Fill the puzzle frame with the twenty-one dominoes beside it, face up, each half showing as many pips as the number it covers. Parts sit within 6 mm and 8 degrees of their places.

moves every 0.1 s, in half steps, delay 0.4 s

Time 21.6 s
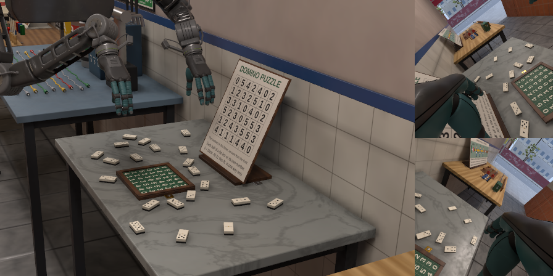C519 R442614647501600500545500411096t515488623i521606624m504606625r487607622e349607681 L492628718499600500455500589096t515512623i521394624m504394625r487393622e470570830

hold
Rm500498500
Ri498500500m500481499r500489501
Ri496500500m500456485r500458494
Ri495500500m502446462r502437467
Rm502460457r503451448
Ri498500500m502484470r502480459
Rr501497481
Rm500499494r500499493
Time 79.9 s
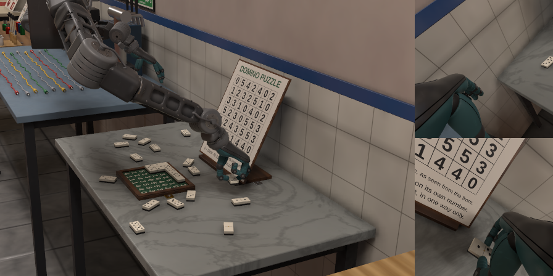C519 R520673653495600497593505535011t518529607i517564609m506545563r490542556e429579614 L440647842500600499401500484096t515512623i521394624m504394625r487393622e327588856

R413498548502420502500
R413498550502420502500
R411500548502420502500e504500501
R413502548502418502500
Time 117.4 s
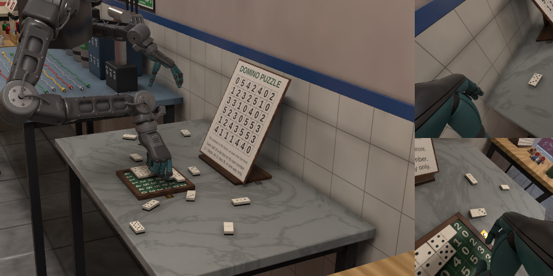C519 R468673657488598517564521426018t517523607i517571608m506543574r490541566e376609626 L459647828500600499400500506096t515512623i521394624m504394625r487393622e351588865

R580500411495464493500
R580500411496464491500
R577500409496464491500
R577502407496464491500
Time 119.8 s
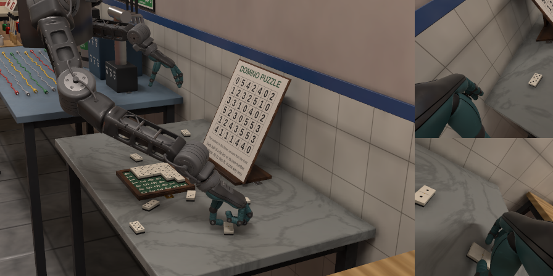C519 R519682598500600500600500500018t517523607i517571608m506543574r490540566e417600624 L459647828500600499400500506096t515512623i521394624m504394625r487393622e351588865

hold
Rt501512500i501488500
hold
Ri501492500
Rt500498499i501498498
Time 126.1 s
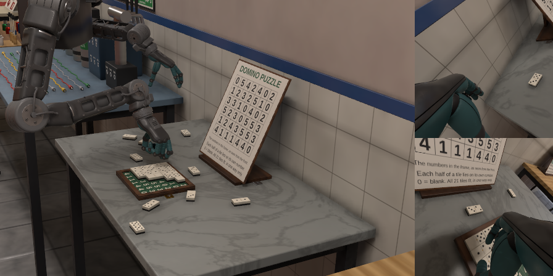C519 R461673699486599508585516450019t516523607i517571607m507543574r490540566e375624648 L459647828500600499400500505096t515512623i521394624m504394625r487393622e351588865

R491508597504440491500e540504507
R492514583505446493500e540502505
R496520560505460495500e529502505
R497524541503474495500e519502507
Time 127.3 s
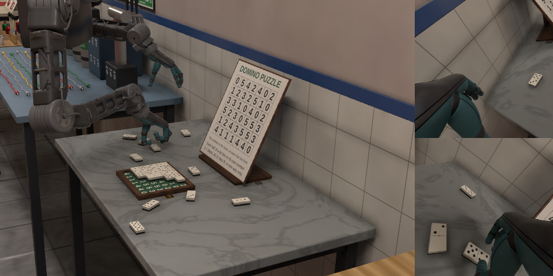C519 R458680743500600499590500543019t516523607i517571607m507543574r490540566e391627653 L459647828500600499400500505096t515512623i521394624m504394625r487393622e351588865

R499520504
R500512500
hold
hold
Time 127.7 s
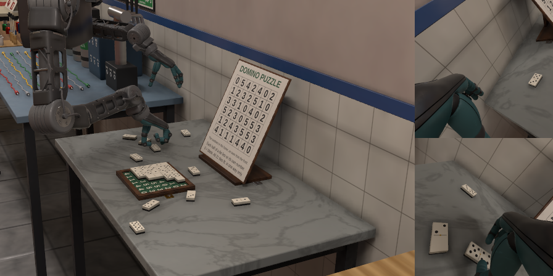C519 R458682744500600500591500542019t516523607i517571607m507543574r490540566e391627654 L459647828500600499400500505096t515512623i521394624m504394625r487393622e351588865

hold
Rt501506500i501494501
Rt501512500i501488501
Ri501488500
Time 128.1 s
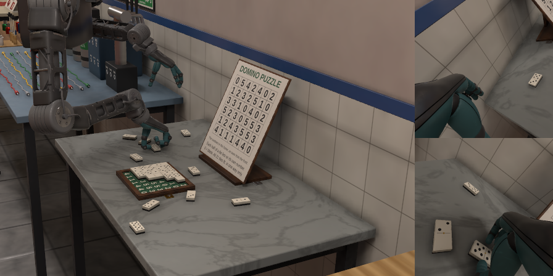C519 R458684745500600500591500542019t516523607i517571607m507543574r490540566e390627655 L459647828500600499400500505096t515512623i521394624m504394625r487393622e351588865

Rt500504500i500499499
Rt500499498i501497497
Rt500501497i501495496m500500497r500500497
Rt500502497i501493496
R500496500t501504498i501495498m500500497r500500497
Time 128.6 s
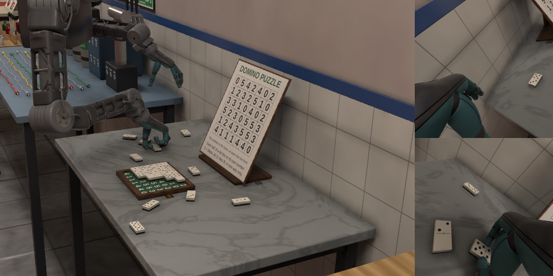C519 R458684745500600500591500542010t517529608i517564610m507543574r490540566e390627654 L459647828500600499400500505096t515512623i521394624m504394625r487393622e351588865

R500488500t500506498i501492498m500500497r500500497
R501470494500496500500t500506498m500500497
R503454481502490500500i501492497m500500497r500500497
R506454456500474500500m500500497r500501497
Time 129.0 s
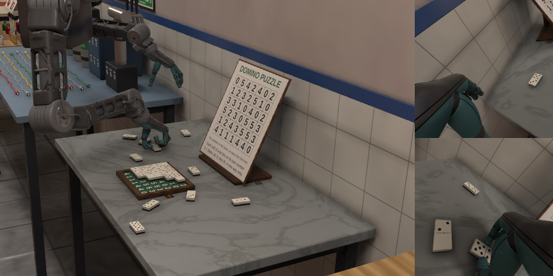C519 R458684744500600500591500542011t517528606i518564608m507544571r490540563e390627654 L459647828500600499400500505096t515512623i521394624m504394625r487393622e351588865

R510466429500458502500
R511480405500444502500t500506497m500500497r500501498
R513490390500434502500
R513496392500434502500m500501498r500501498
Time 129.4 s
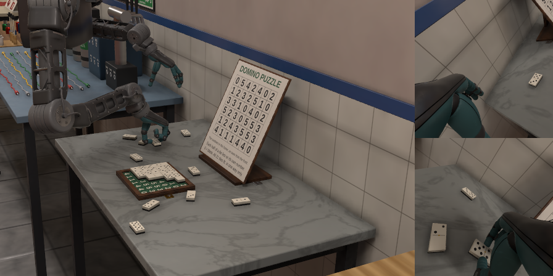C519 R458677742500600500588500548010t517528607i518564609m507544567r490540560e391626651 L459647828500600499400500506096t515512623i521394624m504394625r487393622e351588865

R514498398502440502500
R511500405503444504500
R512502406501446504500e529422458
R512500408500446502500e521440472
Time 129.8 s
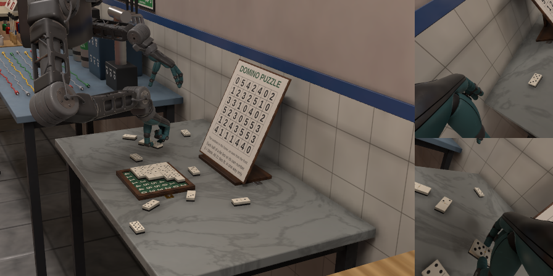C519 R460673721500600499559501581010t517528607i518564609m507544564r490542557e400610627 L459647828500600499400500506096t515512623i521394624m504394625r487393622e351588865

R514500406500444502500
R513502400502440502500
R513504400502440502500
R511508405500442502500
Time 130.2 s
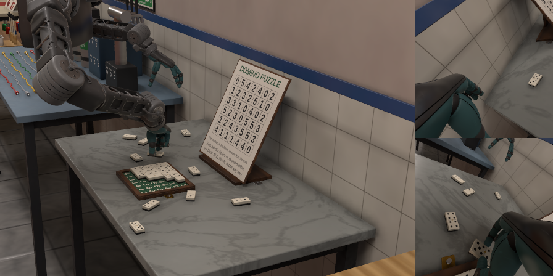C519 R462673700500600499521501598011t517528607i518564609m507545563r490542556e408590614 L459647828500600499400500506096t515512623i521394624m504394625r487393622e351588865

R510512421500450502500
R508516444500464502500
R502516467498480500500
R500508488498492500500
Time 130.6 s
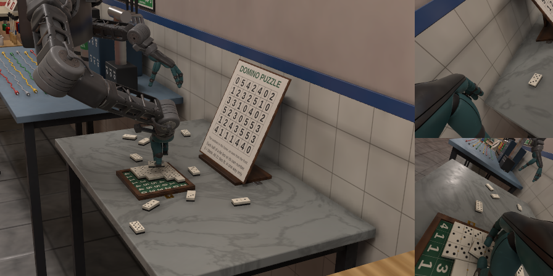C519 R465673679500600500477500597011t517528607i517564609m507545563r490542556e409583611 L459647828500600499400500506096t515512623i521394624m504394625r487393622e351588865

hold
R502500500
hold
R502504500498498498500
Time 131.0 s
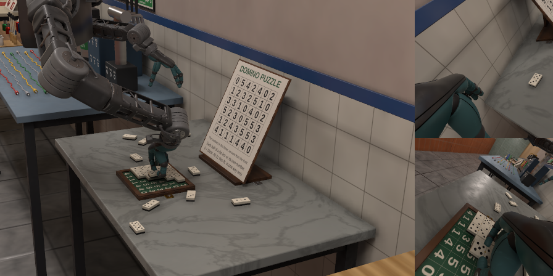C519 R466676669500600500455500589011t517528607i517564609m507545563r490542556e411584612 L459647828500600499400500505096t515512623i521394624m504394625r487393622e351588865

R502508500495496493500
R502512502495496493500
R500514502
R503512506
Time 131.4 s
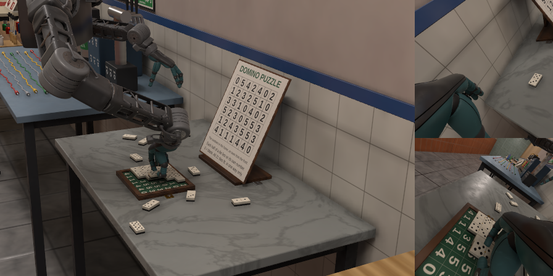C519 R466676669500600500455500589011t517528607i517564609m507545563r490542556e412585612 L459647828500600499400500505096t515512623i521394624m504394625r487393622e351588865

R504508509
R502506510509500504500
R502506502527500513500
R506506497533500516500
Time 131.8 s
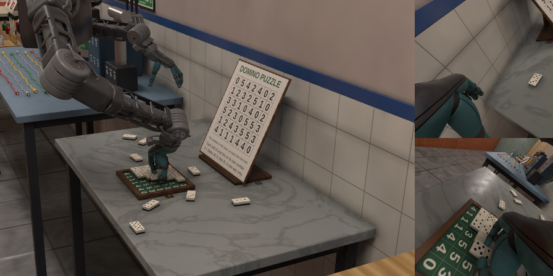C519 R467679669503600497453504588011t517528607i517564609m507545563r490542556e412585613 L459647828500600499400500505096t515512623i521394624m504394625r487393622e351588865

R504506497524502512500
R504504499513502506500
hold
R502502502502500500500
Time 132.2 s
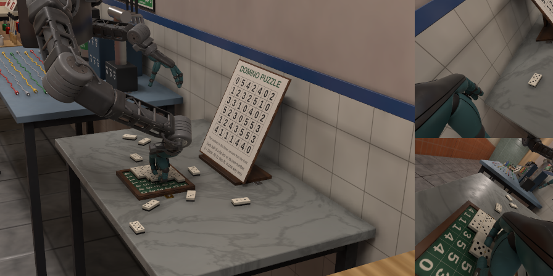C519 R467680670497600509453490588011t518528607i518564608m507545563r490542556e413588615 L459647828500600499400500506096t515512623i521394624m504394625r487393622e351588865

hold
hold
Rt500503499i501496499
R502500502t500499500i500499500
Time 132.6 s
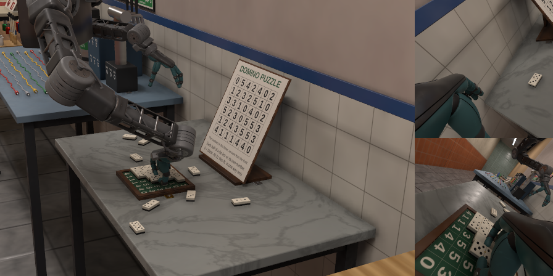C519 R467680670493598518454481587011t518528607i518564608m507545563r490542556e414591617 L459647828500600499400500505096t515512623i521394624m504394625r487393622e351588865

R502498502t500498500i500502500
R502496502t499496500i499505500
R502490500t499494500i499508500m500499503r500499502
R500484500t499497499i499505499m500499506r500499505
R497478507m500499507r500499506
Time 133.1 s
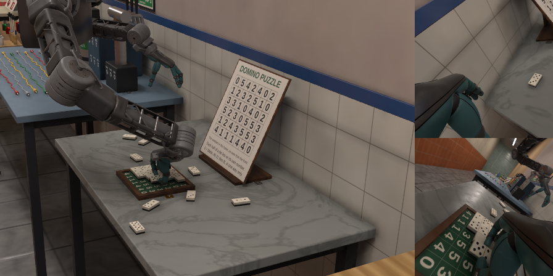C519 R467680670493598519454480587012t518527607i518563608m507545563r490542556e414591617 L459647828500600499400500505096t515512623i521394624m504394625r487393622e351588865

R493474519498504500500t500501500m500500506r500499506
R485476543498510500500t500501500m500500505r500499505e492482487
R475482567498514498500
R468490593496520499500r500500502
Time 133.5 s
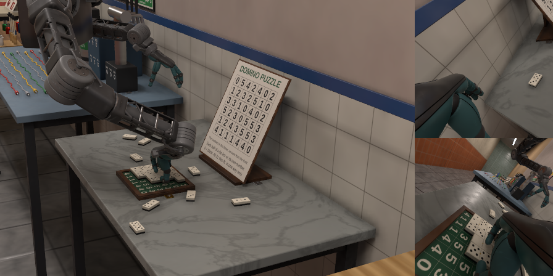C519 R467678670493598518454481587020t517522607i517571608m507543568r490541559e414590616 L459647828500600499400500505096t515512623i521394624m504394625r487393622e351588865

R461496611494524499500
R460498619493526497500
R462498618493526497500
R460498617494526499500e516524520
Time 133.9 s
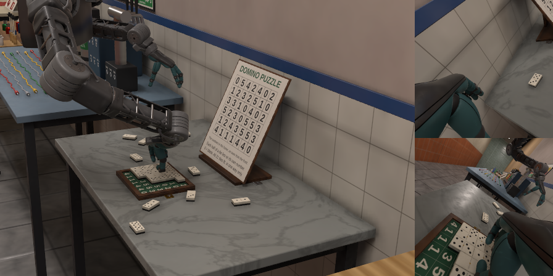C519 R464673682495599517461483591019t517523607i517571607m507543574r490540565e412587614 L459647828500600499400500506096t515512623i521394624m504394625r487393622e351588865

R460500619496526499500
R462500618496526499500
R460498619494526501500
R460498617494526501500
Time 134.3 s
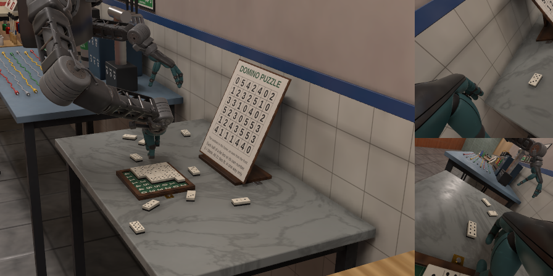C519 R455673707499599512479488597018t517523606i517571607m507543574r490540566e411590615 L459647828500600499400500505096t515512623i521394624m504394625r487393622e351588865

R462500617494526499500
R462502617494526499500
R464502616494526499500
R466506606494524501500
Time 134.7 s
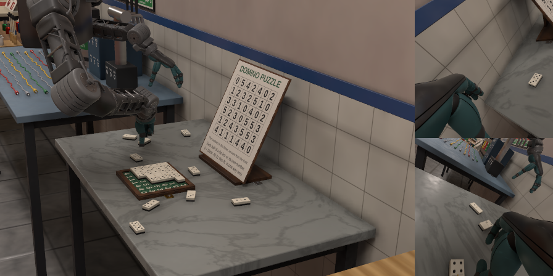C519 R447673733500600508498492600018t517523606i517571607m507543574r490540566e416600624 L459647828500600499400500505096t515512623i521394624m504394625r487393622e351588865

R470512593494522501500
R477520567496516499500
R485524543498510498500
R493524519
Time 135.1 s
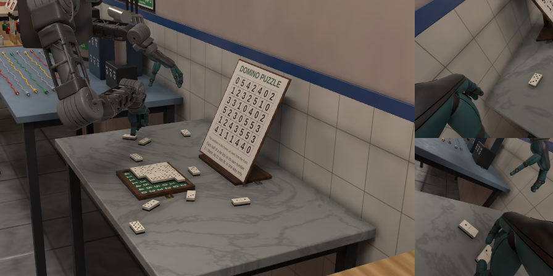C519 R439673759500600503518497598018t517523606i517571607m507543574r490540566e414617643 L459647828500600499400500505096t515512623i521394624m504394625r487393622e351588865

R497520505
R500512498
hold
R500500500
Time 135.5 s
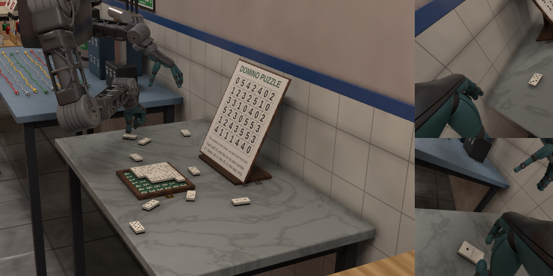C519 R434678772500600500528500596018t517523606i517571607m507543574r490540566e409626659 L459647828500600499400500505096t515512623i521394624m504394625r487393622e351588865

hold
R498500500
R491508504
R483514509500498500500
R487520508
R496520503
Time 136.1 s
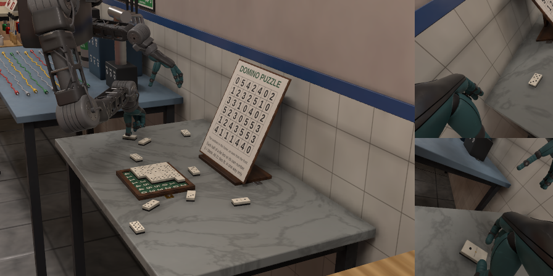C519 R434680772500600500528500596018t517523606i517571607m507543574r490540566e408626660 L459647828500600499400500505096t515512623i521394624m504394625r487393622e351588865

R500514498
hold
hold
hold
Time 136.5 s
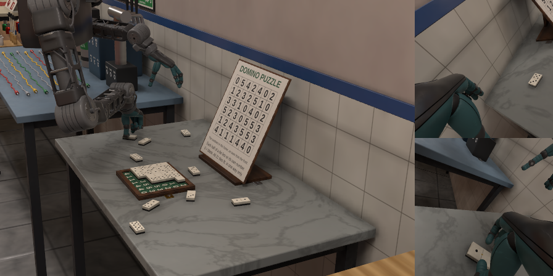C519 R432682773500600500527500596018t517523606i517571607m507543574r490540566e407627661 L459647828500600499400500505096t515512623i521394624m504394625r487393622e351588865

Rt500512500i501489501
hold
Ri501490500
Rt501497499i501498498
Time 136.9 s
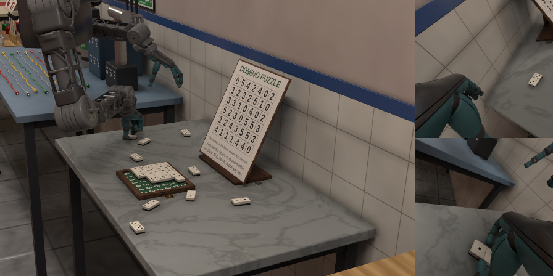C519 R432684773500600500527500596018t517523606i517571607m507543574r490540566e406627661 L459647828500600499400500505096t515512623i521394624m504394625r487393622e351588865

Rt501499497i501496496m500500498r500500498
Rt500503496i501494495m500500497r500500497
R500498500t500505497i500496497m500500497r500500497
R500492502t500506498i501494498m500500497r500500497
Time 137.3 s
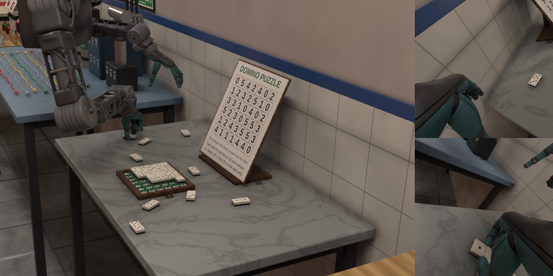C519 R432684773500600500527500596010t517529608i517565610m507543574r490540566e406627661 L459647828500600499400500505096t515512623i521394624m504394625r487393622e351588865

R504478497500502500500m500500497r500500497
R504460491500506500500m500500497r500500497
R511454472500518500500m500500497r500500497
R521458447500534500500
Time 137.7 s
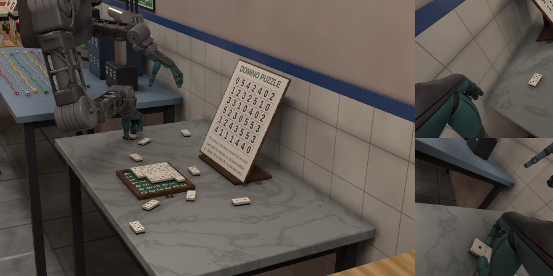C519 R432684773500600500527500596010t517529606i518565607m507543571r490540563e406627661 L459647828500600499400500505096t515512623i521394624m504394625r487393622e351588865

R529470424498548500500i501493497m500500497r500501498
R538484404498562500500
R542494393500570500500
R543500389500570500500m500501498r500501499
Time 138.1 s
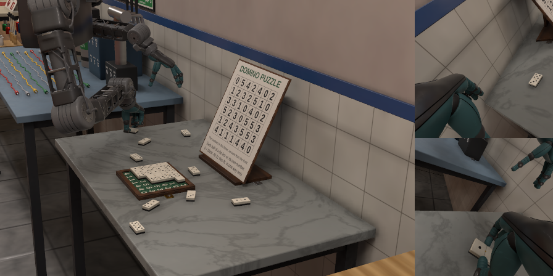C519 R434676769500600501537499593010t517529606i518564608m507543567r490540559e405627658 L459647828500600499400500505096t515512623i521394624m504394625r487393622e351588865

R545500390498570498500e440480462
R545500390498572498500e448482473
R545502390498572498500m500501499r499501499e452486480
R543502391498572498500e457490489
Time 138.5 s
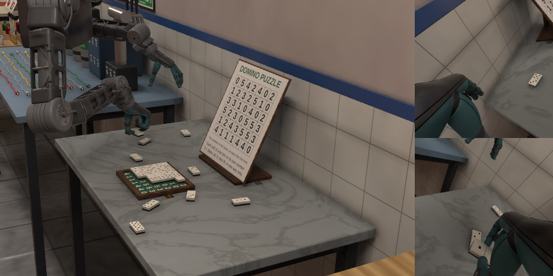C519 R442672747499600501575500566010t517529606i517564608m507544564r490541557e391624647 L459647828500600499400500506096t515512623i521394624m504394625r487393622e351588865

R545500390498572498500
R545500390498572498500
R545502390498572500500
R545502390498572500500
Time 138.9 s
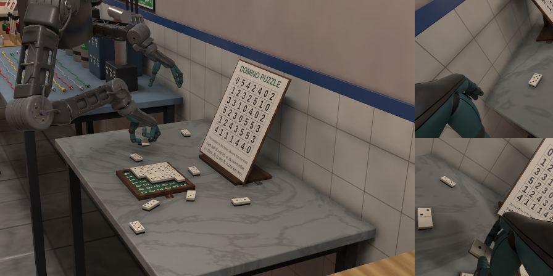C519 R451672723499600501598500519011t517529606i517564608m507545563r490543556e379620640 L459647828500600499400500505096t515512623i521394624m504394625r487393622e351588865

R545502390498572498500e499510518
R545502390498572498500
R544506395498568500500
R538510406498560500500
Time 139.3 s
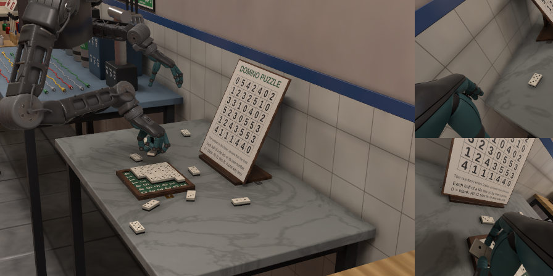C519 R461672699500600501594501465011t517529606i517564608m507545562r489543556e373619641 L459647828500600499400500505096t515512623i521394624m504394625r487393622e351588865

R531514425498550500500
R521520447498536500500
R513516469500520500500e516506507
R504508487500508500500
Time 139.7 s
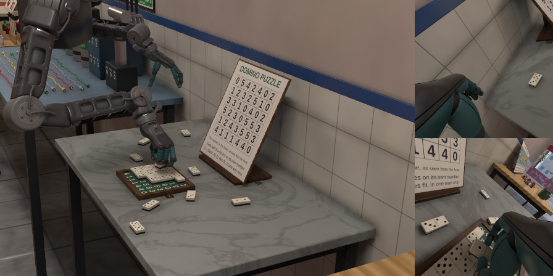C519 R470673675500600501564500423011t517529606i517564608m507545562r489543556e374622646 L459647828500600499400500505096t515512623i521394624m504394625r487393622e351588865

R501502496
hold
hold
hold
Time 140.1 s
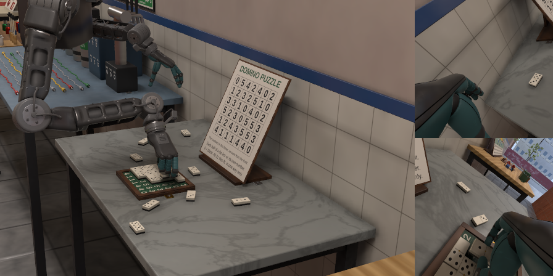C519 R474676665500600501545501411011t517529606i517564608m507545562r489543556e377625650 L459647828500600499400500505096t515512623i521394624m504394625r487393622e351588865

R498508498502500502500
R495514497505500503500
R495516497
R500514500
R501510508
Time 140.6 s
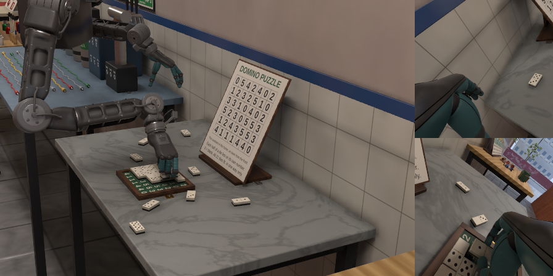C519 R474676665500600501545500411011t517529606i517564608m507545562r489543556e378625650 L459647828500600499400500505096t515512623i521394624m504394625r487393622e351588865

R504506511502500502500
R503504506514500508500
R504504497527500513500
R501502496524500512500
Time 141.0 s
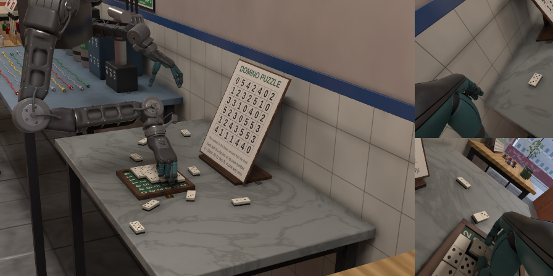C519 R473680665499600503545503411011t517529606i517564608m507545562r489543556e377625650 L459647828500600499400500505096t515512623i521394624m504394625r487393622e351588865

R502502498516500507500
hold
R500500500502500502500
hold
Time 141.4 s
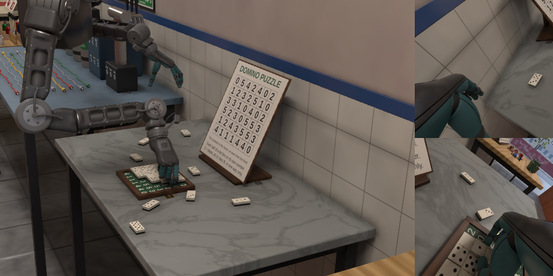C519 R473681666493599513545515412011t517529606i517565608m507545562r489543556e378625651 L459647828500600499400500506096t515512623i521394624m504394625r487393622e351588865

hold
hold
Rt500503499i501495498
Rt500501500i500499500
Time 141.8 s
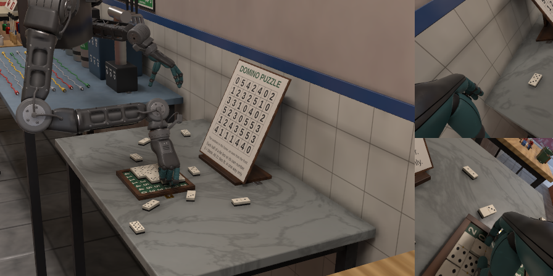C519 R473681666490597520544522413011t517529606i517565608m507545562r489543556e379625650 L459647828500600499400500505096t515512623i521394624m504394625r487393622e351588865

R500498500t500498500i500502500
R500496500t500496500i500504500
R500490500t499495500i499505500
R500482500i499504500m500499505r500498504
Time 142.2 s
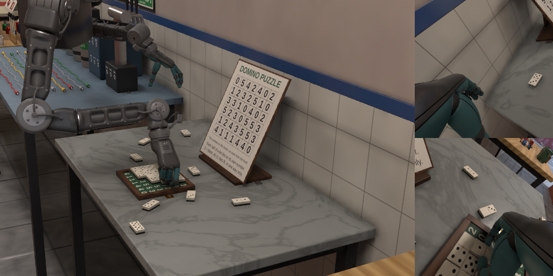C519 R473681666490597520544523413011t517529606i517565608m507545562r489543556e379625650 L459647828500600499400500505096t515512623i521394624m504394625r487393622e351588865

R501476508500498500500t500499500m500499506r501497506
R502472520500492500500m500500506r501498507
R504474546498484498500m500500506r500499506e512500498
R506480570496476499500m500499505r500500504
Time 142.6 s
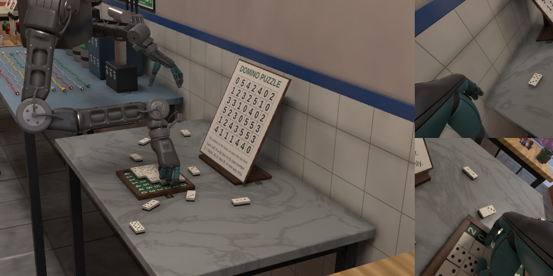C519 R473680666490597520544523413017t517525607i517568608m507545562r489543556e379625650 L459647828500600499400500505096t515512623i521394624m504394625r487393622e351588865

R509488598495468497500m500499504
R509496618497460496500i500500499
R510500624497458496500
R510500622497458494500e539512534
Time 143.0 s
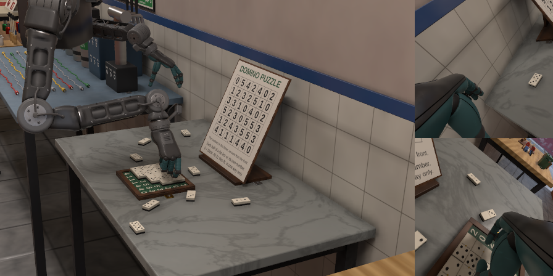C519 R474674671489598519550522416019t517524607i517571608m507544570r490540564e380625650 L459647828500600499400500505096t515512623i521394624m504394625r487393622e351588865

R510500622497458494500e541510533
R510500622497458494500e540508540
R508500625499458494500e539508546
R508500623499458494500e539506548
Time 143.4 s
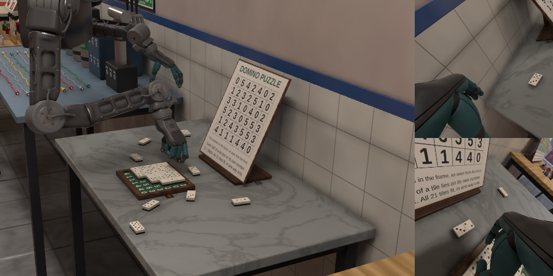C519 R476673695487598512571518432018t517524607i517570608m507543574r490540566e386628656 L459647828500600499400500505096t515512623i521394624m504394625r487393622e351588865

R509500620499458494500e541504549
R510500622499458494500e542500551
R508500623501458494500e542498553
R508500623503458493500e540494554
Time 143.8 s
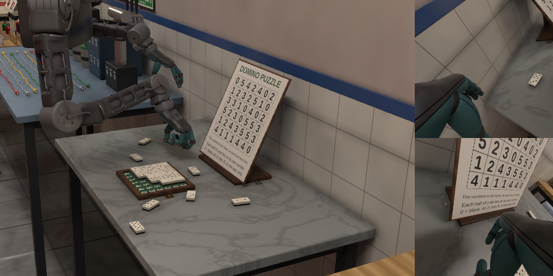C519 R479673721489599505590512458018t517524607i517570607m507543574r490540566e396630665 L459647828500600499400500505096t515512623i521394624m504394625r487393622e351588865

R509502620503458493500e540490556
R509504618501460494500e541486558
R508508610503462493500e540484554
R507514596503466495500e553478537
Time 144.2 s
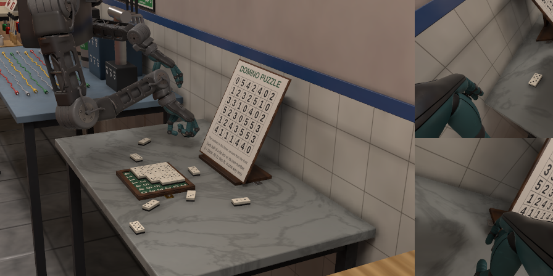C519 R481673748493600500599507489018t517524607i517570607m507543574r490540566e405630677 L459647828500600499400500505096t515512623i521394624m504394625r487393622e351588865

R506520568503476495500e555476521
R505524542504484497500e543478511
R502526520e527486503
R499522506e516494499
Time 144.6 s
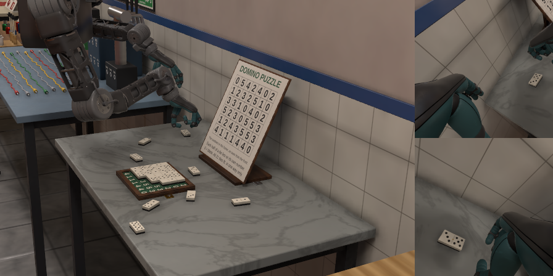C519 R483673774498600499598502519018t517524607i517570607m507543574r490540566e414627689 L459647828500600499400500505096t515512623i521394624m504394625r487393622e351588865

R500512500
R502502498500500500500
hold
hold
